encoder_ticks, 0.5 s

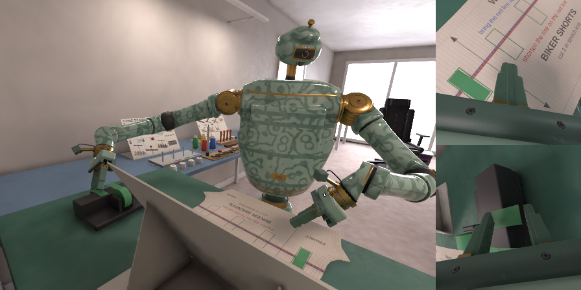R joints 0 69 8 73 -90 66 -24, 475 -586 64, 63 32 -71, -23 -79 -56, 43. L joints 46 36 -50 108 -122 79 -61, 442 50 67, 1 -71 -71, -100 -2 0, 0. Torso joints 328. Base. Camera 991 -26 404, -93 -26 -25, -28 96 5
2050,2836,2143,2881,1018,2799,1776,43,2575,2461,1474,3274,656,2951,1354,0,328,0,0,2048

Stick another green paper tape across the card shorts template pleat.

2029,2850,2164,2900,1021,2800,1794,43,2575,2461,1475,3273,657,2951,1354,0,328,0,0,2048
